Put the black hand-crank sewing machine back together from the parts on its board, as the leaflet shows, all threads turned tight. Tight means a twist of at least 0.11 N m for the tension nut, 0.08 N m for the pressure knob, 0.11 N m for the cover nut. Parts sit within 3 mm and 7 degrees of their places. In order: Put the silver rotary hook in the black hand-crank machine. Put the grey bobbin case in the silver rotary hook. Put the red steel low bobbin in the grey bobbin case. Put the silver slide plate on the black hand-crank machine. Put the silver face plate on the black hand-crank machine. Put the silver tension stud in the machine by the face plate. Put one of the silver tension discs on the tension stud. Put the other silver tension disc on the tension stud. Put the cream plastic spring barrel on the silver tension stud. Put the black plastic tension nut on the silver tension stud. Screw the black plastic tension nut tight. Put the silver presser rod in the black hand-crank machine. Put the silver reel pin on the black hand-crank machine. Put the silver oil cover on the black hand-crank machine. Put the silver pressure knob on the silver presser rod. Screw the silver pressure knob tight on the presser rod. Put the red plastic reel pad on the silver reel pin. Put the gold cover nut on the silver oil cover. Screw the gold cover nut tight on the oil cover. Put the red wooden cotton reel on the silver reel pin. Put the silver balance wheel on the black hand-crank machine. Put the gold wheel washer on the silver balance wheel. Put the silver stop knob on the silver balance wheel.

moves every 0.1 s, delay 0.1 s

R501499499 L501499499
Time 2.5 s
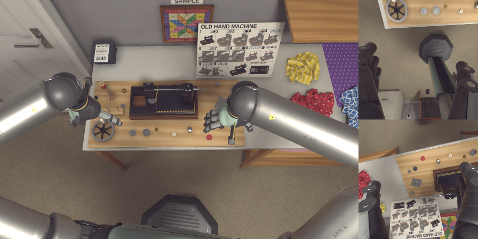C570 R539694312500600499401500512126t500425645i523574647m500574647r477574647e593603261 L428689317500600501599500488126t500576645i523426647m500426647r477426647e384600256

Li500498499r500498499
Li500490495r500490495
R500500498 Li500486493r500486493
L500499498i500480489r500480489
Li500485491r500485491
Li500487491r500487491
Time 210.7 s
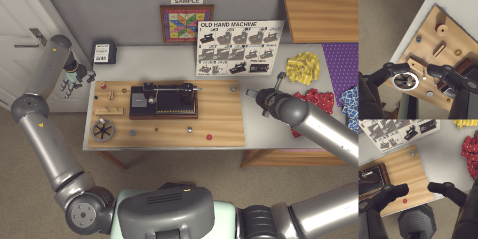C570 R576707347507583555596508474028t500476629i523599633m500522631r477601631e626642259 L384756388500600501586500551025t500522629i523397629m500479631r477400631e385667315

hold
L501512499
L501527499
L500542498
L499549496
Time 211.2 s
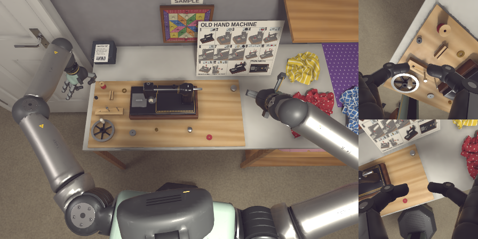C570 R576706346507583555596508474028t500476629i523599633m500522631r477601631e626642259 L384761388500600501586499551025t500522629i523397629m500479631r477400631e385670316

L499550495
L500543497
L500531498
L501521498
L501510499
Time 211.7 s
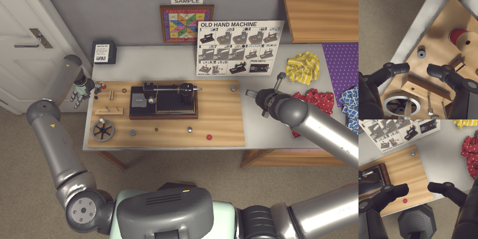C570 R575706346508583555596508474028t500476629i523599633m500522631r477601631e626642259 L383785387500600500586500551025t500522629i523397629m500479631r477400631e387683318

hold
hold
hold
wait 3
L501498500
hold
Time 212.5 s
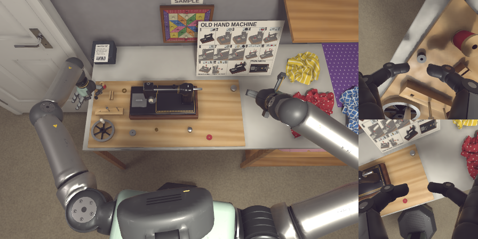C570 R575706346507583555596508474028t500476629i523599633m500522631r477601631e626642259 L383788387500600501586499551025t500522629i523397629m500479631r477400631e388685318

L500499499
hold
hold
L501501499
L501503499500501500500
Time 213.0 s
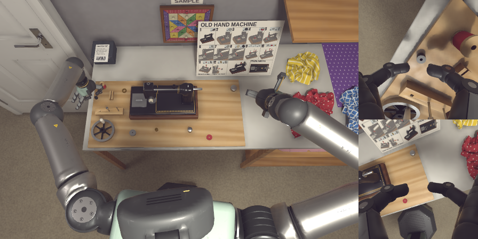C570 R575706346508583555596508474028t500476629i523599633m500522631r477601631e626642259 L383788388500600501586499551025t500522629i523397629m500479631r477400631e388685318

L502504499
L502505499500500501500
L501505500
L501504500
L501504499
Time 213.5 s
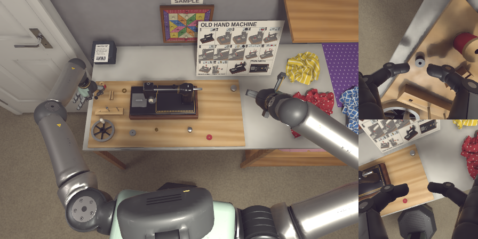C570 R575706346508583555596508474028t500476629i523599633m500522631r477601631e626642259 L384791388499600501586500550025t500522629i523397629m500479631r477400631e390687319

L500504498
L500504498
L500505499
L500504499
L501503498
